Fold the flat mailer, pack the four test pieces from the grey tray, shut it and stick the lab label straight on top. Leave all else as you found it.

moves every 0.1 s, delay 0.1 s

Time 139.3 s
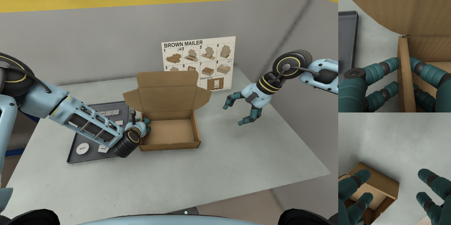C552 R565602329474597502555517418062t519461631i519539631m481539631r481460631e620541263 L464635338499563577600499502003t519519629i519500627m481501626r481520629e416542298 E500552

Lt499488496i500516490m500510495r500493498
hold
Li500516489
Lr500492497
Lt500485494i500519486m500514491r500488495
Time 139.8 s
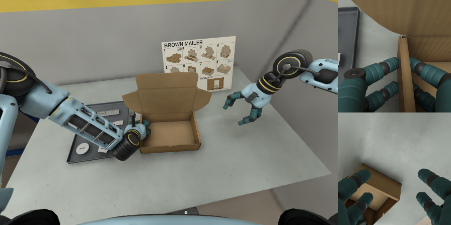C552 R565602329474597502555517418062t519461631i519539631m481539631r481460631e620540263 L464635335499564577600499503004t519520629i519500628m481500626r481521630e417541298 E500552

L500500499t500483493i500522483m500517489r500484493
Lt500480491i500525480m500520486r500480491
Lt500490497i500513492m500510494r500490497
Lt500501500i500499500m500499500r500501500
Lt500502500i500498500m500497500r500503500
Lt500504500i500496500m500496500r500504500
Lt500511501i500482502m500481503r500511501
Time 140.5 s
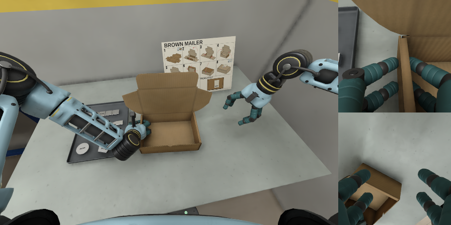C552 R565602329474597502555517418062t519461631i519539631m481539631r481460631e620541263 L465636335499564577600499503008t519522629i519498628m481498626r481523629e417542299 E500552

Lt500518501i500466501m500468503r500518501
Lt500511501i500472502m500473503r500512501
Lt500503501i500483501m500482502r500503501
Li500494501
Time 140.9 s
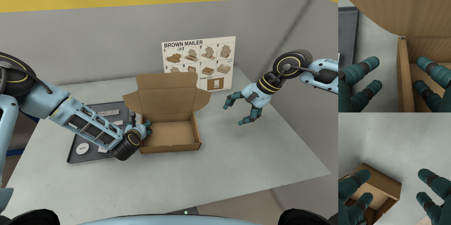C552 R565602329474597502555517418062t519461631i519539631m481539631r481460631e620541263 L465636335499564577600499503050t519536630i519470630m481472630r481537631e417542299 E500552

hold
hold
hold
Lm500499500
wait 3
L500489493497500500500e489496495
L502469485491499500500e474486486
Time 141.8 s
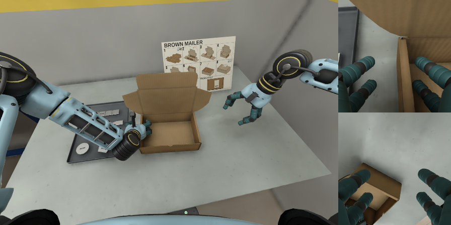C552 R565602329474597502555517418062t519461631i519539631m481539631r481460631e620541263 L465636335499564577600499503052t519534631i519466631m481466631r481534631e417542299 E500552

L504450476485496499500e462480478
L503438472480493499500e461475473
L496443472479487497500
L483458477480479495500
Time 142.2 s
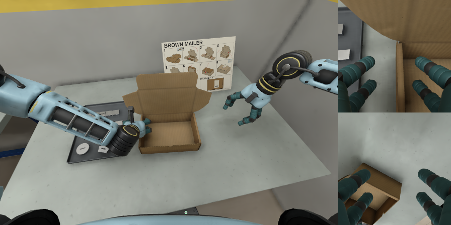C552 R565602329474596502555517418062t519461631i519539631m481539631r481460631e620541263 L465627330497571570600499505051t519534631i519466631m481466631r481534631e407537293 E500552

L471475483482471494500
L462488488484466493500
L458495491486463493500
L455498492487463493500
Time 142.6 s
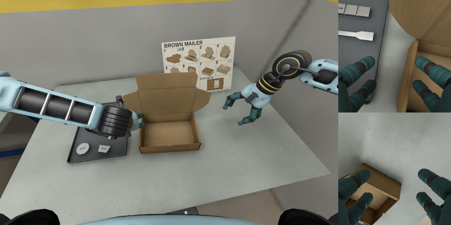C552 R565602329474596502555517418062t519461631i519539631m481539631r481460631e620541263 L458614323486586549594497533051t519534631i519466631m481466631r481534631e398532286 E500552

L455500495487462493500
L456501499488462493500e480506481
L459503506489462491500e483507483
L462505514491462490500
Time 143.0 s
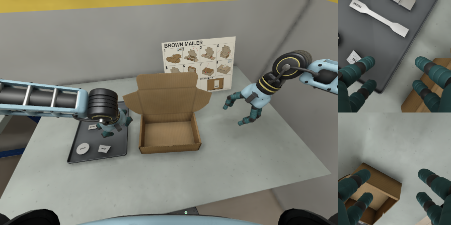C552 R565602329474597502555517418062t519461631i519539631m481539631r481460631e621541263 L445614321478593529574497567051t519534631i519466631m481466631r481534631e390535279 E500552

L464507521493463488500
L466508527495463487500
L467509530496463487500
L467509531497463487500
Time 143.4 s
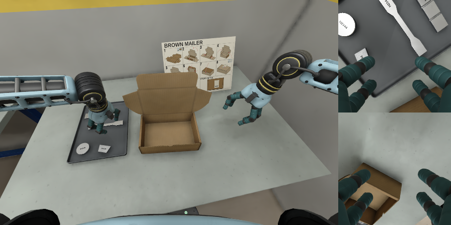C552 R565602329474597502555517418062t519461631i519539631m481539631r481460631e621541263 L434615325480597513545497589051t519534631i519466631m481466631r481534631e386538275 E500552

L468509531497463487500
L468509531497463487500
L473507526498469489500
L482505517499480493500
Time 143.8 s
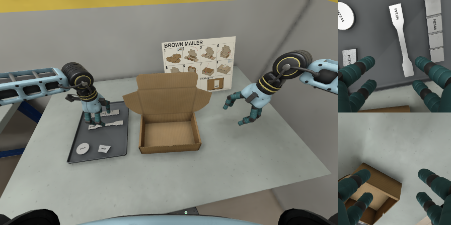C552 R565602329474597502555517418062t519461631i519539631m481539631r481460631e621541263 L423619336493600502500498600051t519534631i519466631m481466631r481534631e385542275 E500552

hold
hold
hold
hold
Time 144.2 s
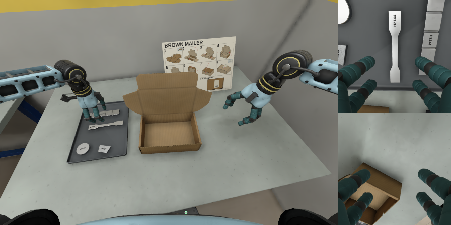C552 R565602329474597502555517418062t519461631i519539631m481539631r481460631e621541263 L419620340499600500483500599051t519534631i519466631m481466631r481534631e386543275 E500552

hold
hold
L499508498t500494500i500506500m500506500r500494500e502501503
L499517497t500488500i500512500m500512500r500488500e502502503
L498525496500499500500t500488500i500512500m500512500r500488500
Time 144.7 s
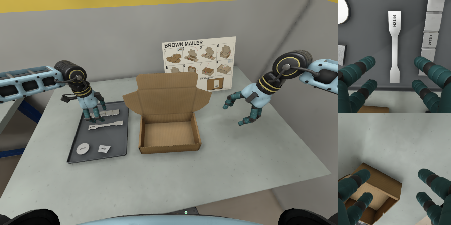C552 R565602329474597502555517418062t519461631i519539631m481539631r481460631e621541263 L419621341499600500483500598046t519531631i519469631m481468631r481532631e386543275 E500552

L498528496t500497499i500504499m500504499r500496499
L498529497t500489497i500517495m500517495r500483495
L499529497t500496499i500506498m500506498r500493498
L499527497t500487496i500519493m500519494r500480493
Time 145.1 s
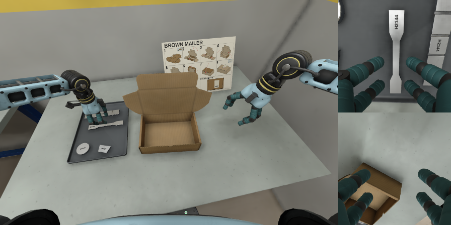C552 R565602329474597502555517418062t519461631i519539631m481539631r481460631e621541263 L419629340499600500482500598027t519522630i519479630m481478630r481522630e386545276 E500552

L499525497t500503501i500496502m500496502r500503502
L500521499t500495499i500508498m500507498r500493498
L500518499t500506503i500490504m500491504r500510504e502513504
L500516499
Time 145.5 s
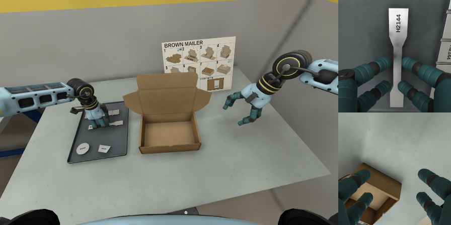C552 R565602329474597502555517418062t519461631i519539631m481539631r481460631e621541263 L418638339499600500482500598013t519516629i519487628m481487628r481512628e387548278 E500552

L500514499
L500510499
hold
hold
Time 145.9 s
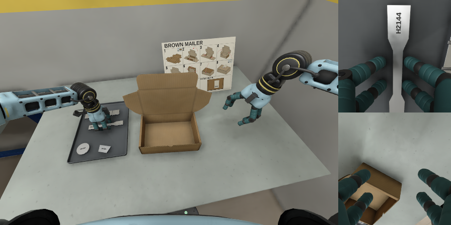C552 R565603329474597502555517418062t519461631i519539631m481539631r481460631e621541263 L418643340499600500482500598023t519520631i519481631m481481631r481519631e388552279 E500552

L500502499
Lm500498500
Lr500502500
Lt500495500i500504500m500504500r500496500
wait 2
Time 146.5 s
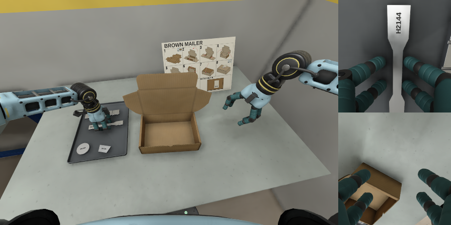C552 R565603329474597502555517418062t519461631i519539631m481539631r481460631e620541264 L418643340499600500482500598020t519518631i519481631m481482631r481518631e388552279 E500552

Lt500495500i500504500m500504500r500496500
Lt500495500i500504500m500504500r500496500
Lt500495500i500504500r500496500
Lt500495500i500504500m500504500r500496500
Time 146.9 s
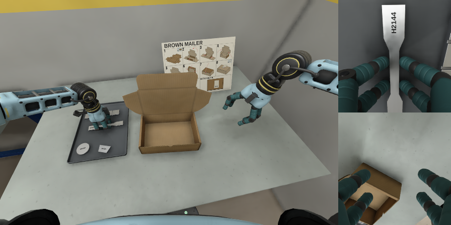C552 R565603329474597502555517418062t519461631i519539631m481539631r481460631e620541263 L418642340499600500482499598011t519513631i519486631m481486631r481514631e388552279 E500552

Lt500498499i500503499m500503499r500497499
Lt500493497i500511496m500510496r500490496
Lt500489494i500518492m500517492r500483492
Lt500488494i500519491m500518491r500482491
hold
Lm500517492r500483492
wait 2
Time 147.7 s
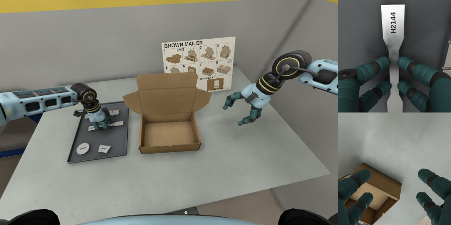C552 R565603329474597502555517418062t519461631i519539631m481539631r481460631e620541264 L418643340499600500482500598007t519511630i519487630m481488630r481512630e388552279 E500552

L499498499
L499491499
L499471499
L501450499
L505437495
L511435488
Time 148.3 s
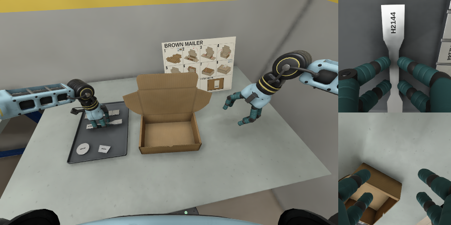C552 R565603329474597502555517418062t519461631i519539631m481539631r481460631e621541263 L418638339499600500482500598007t519511630i519487630m481488630r481512630e386550277 E500552

L524450476499501500500
L537469465499502500500
L547485456e498491495
L553494454499502500500
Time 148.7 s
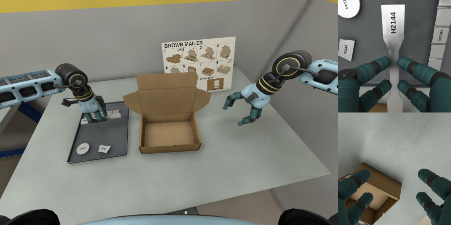C552 R565603329474597502555517418062t519461631i519539631m481539631r481460631e621541263 L424619334499600501483499598007t519511630i519487630m481488630r481512630e383545272 E500552

L559497459499503499500
L565498469499503499500
L569499481499503499500
L572500490499503499500e542491544
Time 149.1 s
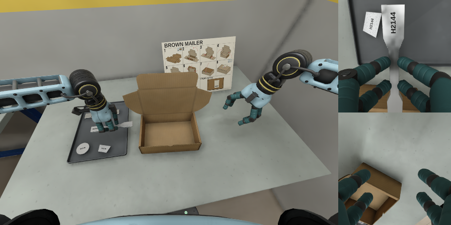C552 R565602329474597502555517418062t519461631i519539631m481539631r481460631e621541263 L442618322499600501485499599007t519511630i519487630m481488630r481512630e385542275 E500552

L574500496
L575500498500503499500
L575499499
L574499499500503499500
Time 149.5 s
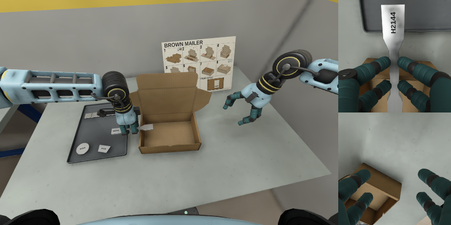C552 R565602329474597502555517418062t519461631i519539631m481539631r481460631e620540263 L464618320499600500488500599007t519511630i519487630m481488630r481512630e399540288 E500552

L574499499
L573503499500503499500
L563517499
L550533499e551518515
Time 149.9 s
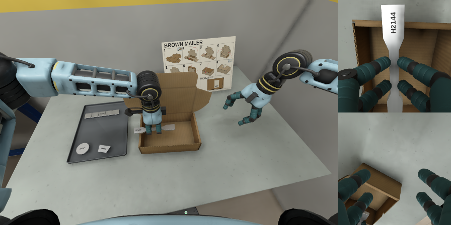C552 R565602329474597502555517418062t519461631i519539631m481539631r481460631e620541263 L487618321499600499491500600007t519511630i519487630m481488630r481512630e418540299 E500552

L531548498
L516556498
L505553498
L501545498t500490496
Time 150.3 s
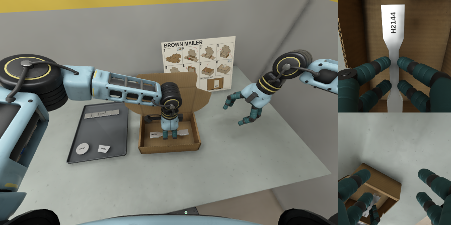C552 R564602329474597502555517418062t519461631i519539631m481539631r481460631e620540263 L500630321499600499492501600007t519511630i519487630m481488630r481512630e431547303 E500552

L499529499
hold
L499506499
hold
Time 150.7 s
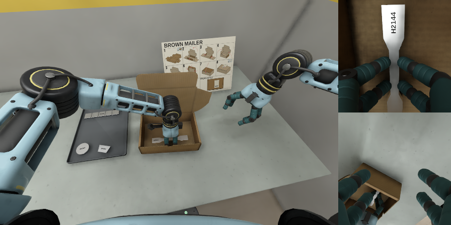C552 R565602328474597502555517418062t519461631i519539631m481539631r481460631e620541263 L500642320499600499492501600007t519511630i519487630m481488630r481512630e434553303 E500552

hold
hold
hold
hold
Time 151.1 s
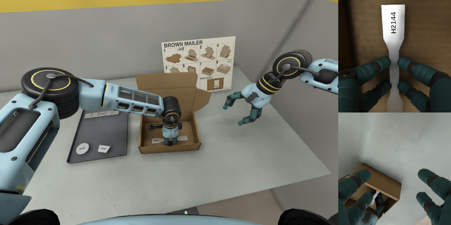C552 R565602329474597502555517418062t519461631i519539631m481539631r481460631e620541263 L500642320500600500492500600007t519511630i519487630m481488630r481512630e434554303 E500552

Lt500495498i500510496m500509496r500491496
Lt500499500i500499500m500501500r500501500
Lt500502500i500498500m500498500r500502500
Lt500504500i500496500m500496500r500504500
hold
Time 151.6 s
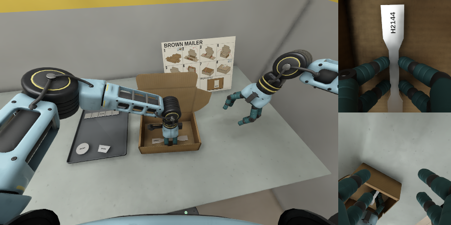C552 R565602329474597502555517418062t519461631i519539631m481539631r481460631e620541263 L500642320500600500492500600010t519512631i519485631m481487631r481514630e434554303 E500552

Lr500502500
Lt500502500
Lt500502500m500499500r500501500
L499486499m500499501r500501501
L499462499m500499501
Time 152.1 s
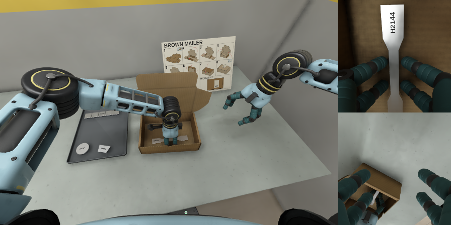C552 R565602329474597502555517418062t519461631i519539631m481539631r481460631e620541263 L500642320500600500492500600017t519516630i519483631m481484630r481516630e434554303 E500552

L494442499m500499501r500501501
L483434498i500499500m500499500r500501500
L465445498t500501501
L445465498500499500500
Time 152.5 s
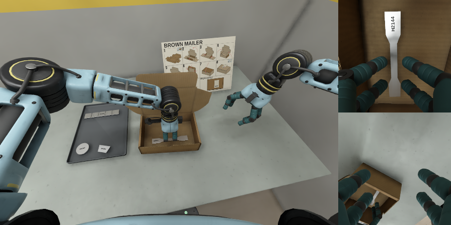C552 R565602329474596502555517418062t519461631i519539631m481539631r481460631e620541263 L499628320500600500492500600018t519517631i519483631m481482631r481518631e429546302 E500552

L429483498
L420494497499498500500e436492471
L417498497499498501500
L417500496499498501500
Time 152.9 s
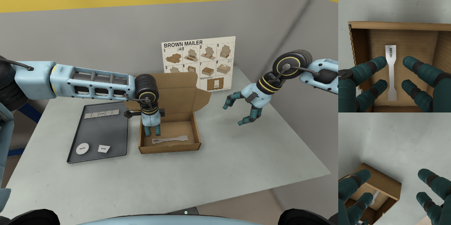C552 R565602329474596502555517418062t519461631i519539631m481539631r481460631e620541263 L480620320501600501491499600020t519518631i519482631m481482631r481518631e411541296 E500552

L417500496499498501500
L417500497499498501500
L420500507499498501500
L425501521499497501500
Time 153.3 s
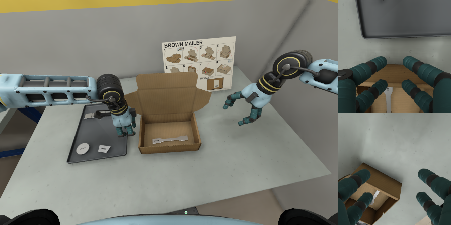C552 R565602329474596502555517418062t519461631i519539631m481539631r481460631e621541263 L455619320501600501489500599020t519518631i519482631m481482631r481518631e392541282 E500552

L432502537
L438502550500498501500e499502499
L442501557500498501500
L445500561501498501500
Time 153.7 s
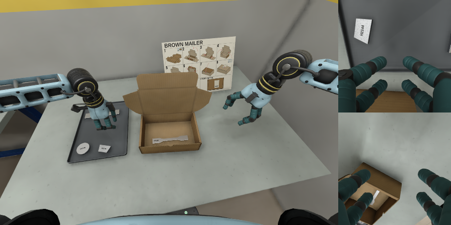C552 R565602329474597502555517418062t519461631i519539631m481539631r481460631e621541263 L433620329501600499486501599020t519518631i519482631m481482631r481518631e385544274 E500552

L445500561501498501500
L445500561501498501500
L454501551501498501500
L470500533
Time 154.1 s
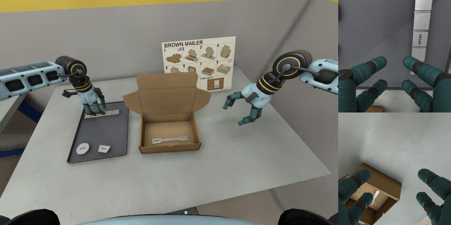C552 R565602329474597502555517418062t519461631i519539631m481539631r481460631e621541263 L416620349501600499484501599020t519518631i519482631m481482631r481518631e389545280 E500552

hold
hold
hold
hold
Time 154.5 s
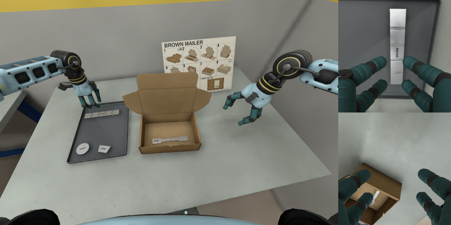C552 R565602328474597502555517418062t519461631i519539631m481539631r481460631e621541263 L408620357500600499483501599020t519518631i519482631m481482631r481518631e393546284 E500552

hold
hold
hold
L501500500
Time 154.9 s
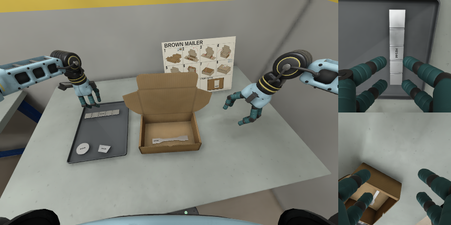C552 R565602329474597502555517418062t519461631i519539631m481539631r481460631e621541263 L408620357500600500483500599020t519518631i519482631m481482631r481518631e393546284 E500552

hold
hold
hold
hold
L499510499t500511499i500489500m500488500r500512500
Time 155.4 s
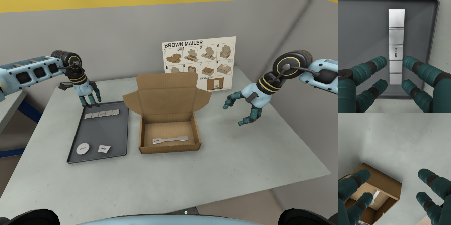C552 R565602329474597502555517418062t519461631i519539631m481539631r481460631e621541263 L408620357500600500483500599020t519518631i519482631m481482631r481518631e393546284 E500552

L499521499
L499530499500499500500t500509500m500490500r500510500
L499534499i500495500
L499535499
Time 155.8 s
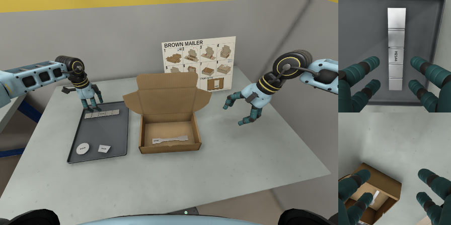C552 R565602329474597502555517418062t519461631i519539631m481539631r481460631e621541263 L408625358500600499483501599039t519528631i519473631m481472631r481528631e394549285 E500552

L500534498
L500529498
L500524498
L499520498
